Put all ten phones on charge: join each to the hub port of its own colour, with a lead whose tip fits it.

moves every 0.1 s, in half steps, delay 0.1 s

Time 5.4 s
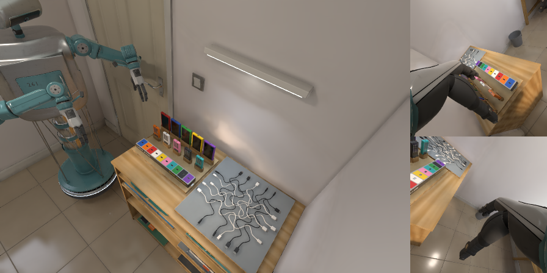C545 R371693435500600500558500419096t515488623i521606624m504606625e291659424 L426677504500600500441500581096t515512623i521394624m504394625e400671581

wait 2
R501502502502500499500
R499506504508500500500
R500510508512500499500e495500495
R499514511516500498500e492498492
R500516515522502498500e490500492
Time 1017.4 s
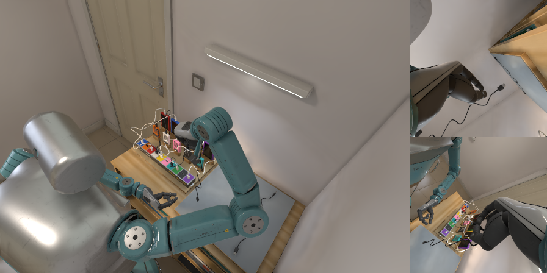C545 R502630371518596523422500563000t519536606i520553608m506546562e546639318 L488725376593503536464500593000t516462624i516444625m507457574e367714405

hold
hold
hold
hold
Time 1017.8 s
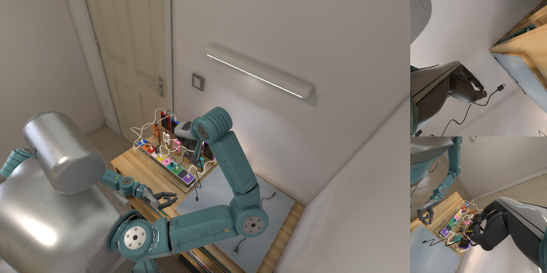C545 R502630371518596523422500563000t519536606i520553608m506546562e546639318 L488725376593503536464500593000t516462624i516444625m507457574e367714405

hold
hold
hold
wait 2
R499504501 L503500500499500504500t499504500i499496500
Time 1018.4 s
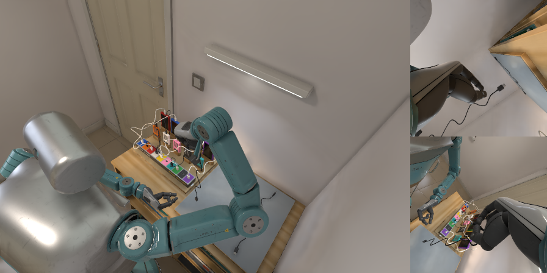C545 R502630371518596523422500563000t519536606i520553608m506546562e546639318 L488725376593503536464500593000t516462624i516444625m507457574e367714405

R497510500 L504502499499502507500t500510500i499491500
R496516499 L507504499496504513500t500515500i499486500
R494522497 L510506499494506520500t500517500i499483500
R494528497e507512482 L514506500493506527500t500515500i500485500
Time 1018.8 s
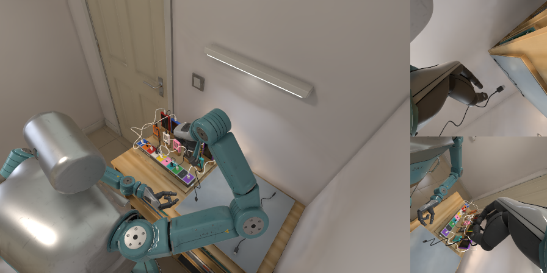C545 R502631371518596523422500563000t519536606i520553608m506546562e546640318 L489726375594509534466500594009t515470624i516436625m507457574e370710410

R493532499 L517508500491508531500e568408563
R494532497 L517510500491508534500t500505500
R496530499 L517512500491508534500
R497524500 L518510502491508534500
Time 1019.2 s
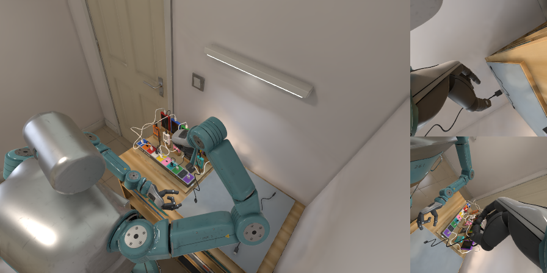C545 R500638370519596523422500563000t519536606i520553608m506546562e547643315 L492729375591530528471499596031t515485624i515421625m507457574e383692422

R497520500 L518510499491508534500
R499518499 L518508499491508534500
R500516500 L520510500491508534500
R500514500 L520510500491508534500
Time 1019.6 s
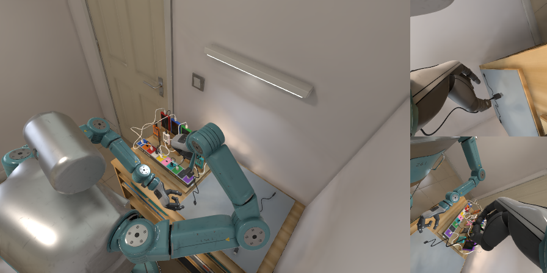C545 R500643370519596523422500563000t519536606i520553608m506546562e548646313 L495732375582553521477498597032t515485624i515421625m507457574e398673425

R500514500 L520510500493508532500
R500512500 L517508500494506528500
R500510500 L514506500494506523500
R500508500 L508504500494504517500
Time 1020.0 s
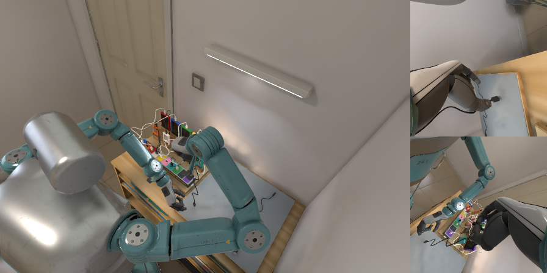C545 R500646370519596523422500563000t519536606i520553608m506546562e548648311 L499735375569572513482499598032t515485624i515421625m507457574e412656419

L506502500497502511500e518488485
R500502500
hold
hold
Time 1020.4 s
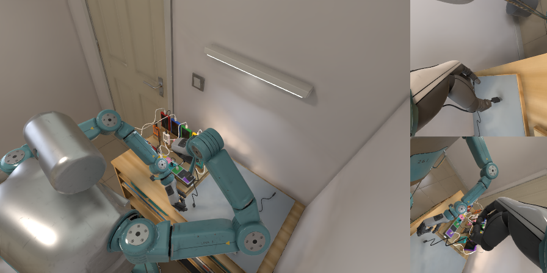C545 R500647370518596523422500563000t519536606i520553608m506546562e549648310 L500735375562578510484500599032t515485624i515421625m507457574e417652415

hold
hold
L503504500500496497500t500494500i500505500
L506510500501492493500
L507516499506486486500t500494500i500505500
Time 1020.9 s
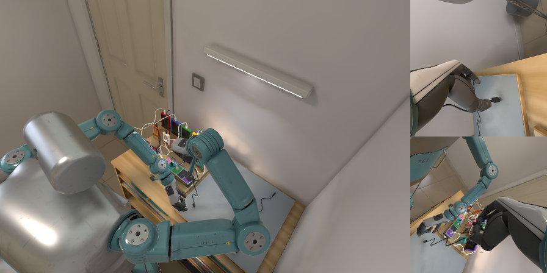C545 R500647370518596523422500563000t519536606i520553608m506546562e549648310 L500736375563577511483500599030t515484624i515422625m507457574e417653416

L510522499509482480500t500496500i500505500
L514524497509478477500t500496500i500504500
L514526497509476475500t500496499i500505499
L513526499510474473500t501483496i502518496m500500498e460612494
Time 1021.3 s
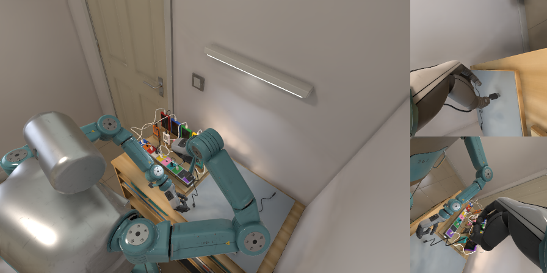C545 R500647370518596523422500563000t519536606i520553608m506546562e549648310 L503740375571566525469498595020t515477624i516429625m507457574e411670418

L514528500510474476500t500498500i500503500m499500500e461618480
L517526500509476477500t501489498i501511498m500500498e466608469
L517524503509478477500t499508502i498491502m500500501
L518518504506484483500i499492501
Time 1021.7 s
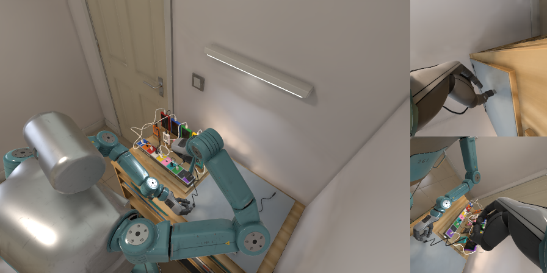C545 R500647370518596523422500563000t519536606i520553608m506546562e549648310 L506745375575553540453499588007t516469623i516438624m506457573e405688414

L518514507504490490500
L517508509e496526479
L511504506e496518487
L506502503e497508494
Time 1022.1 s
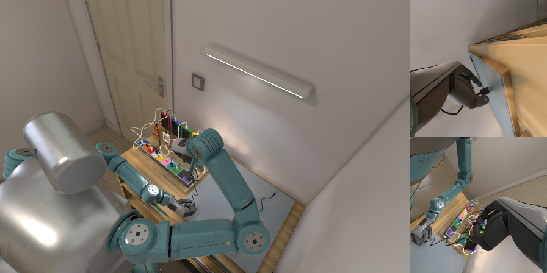C545 R500647370518596523422500563000t519536606i520553608m506546562e549648310 L511748377575545548446500584017t515476624i515431625m506457574e403699407

Le500502497
hold
Rt502510495
Lt500496500i499502500
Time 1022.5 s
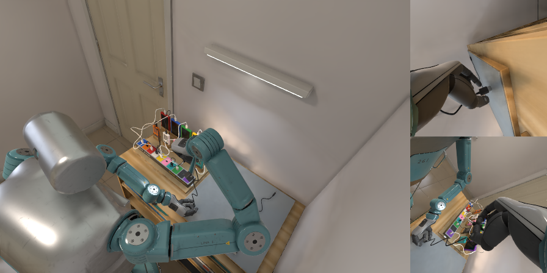C545 R500647370518596523422500563000t519536606i520553608m506546562e549648310 L511748378575545548446500584018t515476624i515430625m506457574e403700407

Lt500494500i499504500
Li500504500
Lt500495500i500505500
Lt500496500i500505500
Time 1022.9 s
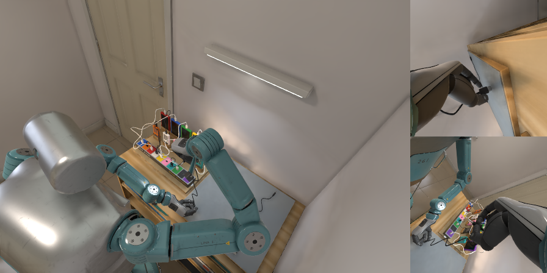C545 R500647370518596523422500563000t519536606i520553608m506546562e549648310 L511748377575545548446500584010t515471624i515434625m506457574e403700407

Lt500496500i500505500
Lt500496500i501505500
Lt500496500i501505500
Lt500497499i500503499
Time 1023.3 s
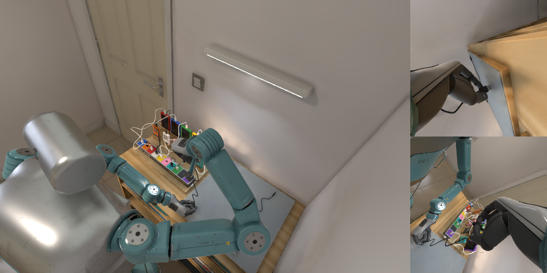C545 R500647370518596523422500563000t519536606i520553608m506546562e549648310 L511748377575545548446500584005t515467625i515439626m506457574e403700407

Lt501494498i501506498m500500498
Lt501490496i501510496m500500497
Lm500500497
Lt501489497i502510497m500500497
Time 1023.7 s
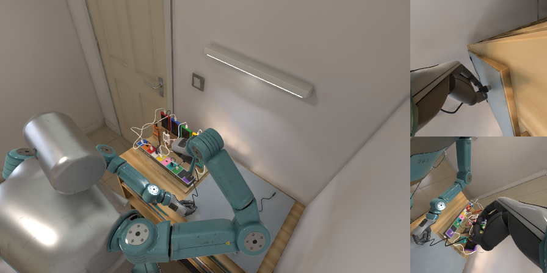C545 R500647370518596523422500563000t519536606i520553608m506546562e549648310 L511748378575545548446500584003t515466624i516440625m507456572e403700407

Lm500500497
Lm500500497
hold
Lt501490497m500500497
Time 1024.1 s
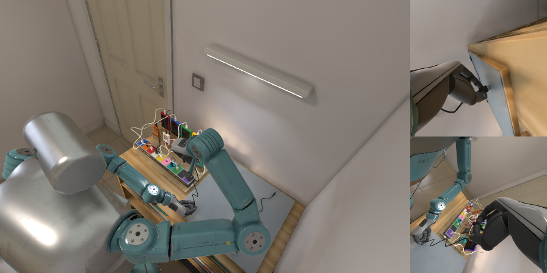C545 R500647370518596523422500563000t519536606i520553608m506546562e549648310 L511748377575545548446500584003t515466624i516440625m507456568e403700407

L500498500t501487496i501513496m500500497
L497492500500498500500t502480492i503521492m500500497
L494484500500496500500t503475490i504525489m500499498
L490472499500494500500m500499498
L484458498499492501500i504525489
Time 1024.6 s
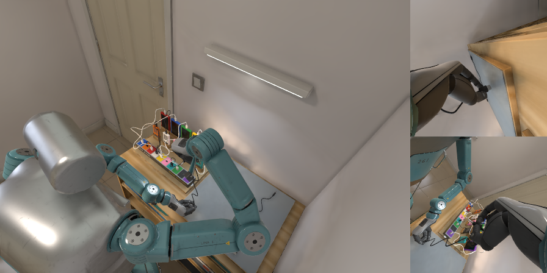C545 R500647370518596523422500563000t519536606i520553608m506546562e549648310 L510746378574545549445500583002t515465624i516440625m507456565e403699408

L479442498497490503500
L475432503497490503500m500500499e501452535
L473426513497492506500t506475490e498440541
L472422522496492507500e493434544
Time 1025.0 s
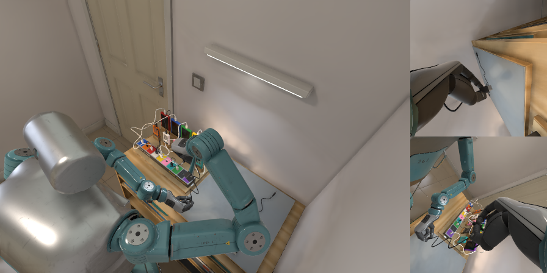C545 R500647370518596523422500563000t519536606i520553608m506546562e549648310 L506735378570547553439500580002t513465624i516441625m507455563e402692414

L470418532494494508500
L470416541493496510500
L470414544491498511500
L471416542490498510500
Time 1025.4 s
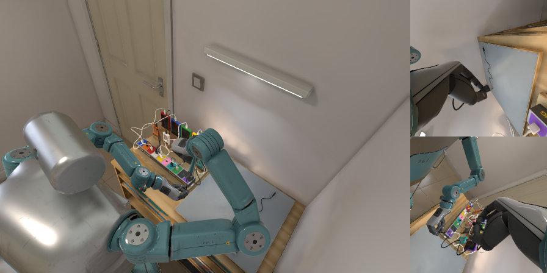C545 R500647370518596523422500563000t519536606i520553608m506546562e549648310 L499718384565553554436500577002t515465624i516441625m507455563e400676423

L474426537491498508500
L480440531494498506500
L486458523496498504500
L491474514
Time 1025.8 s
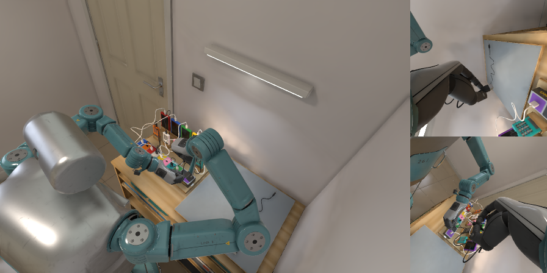C545 R500647370518596523422500563000t519536606i520553608m506546562e549648310 L493702392561560551435500576002t515465624i516441625m507455563e393659429

L496486507
hold
hold
hold
